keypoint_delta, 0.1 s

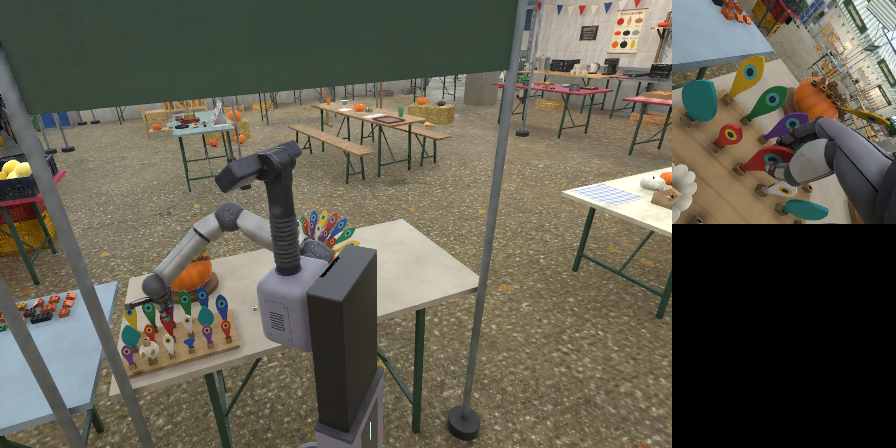R -605 804 1034, -1 100 0, -35 0 94, 13, tips 13 25 105, 20 49 105, 5 53 105, -8 34 55. Base. Camera 936, -2 43 90, 100 5 0

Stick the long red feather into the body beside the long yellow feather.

R499504501499499507506500489t500505500i500494500m500495500r500500500 B500500500
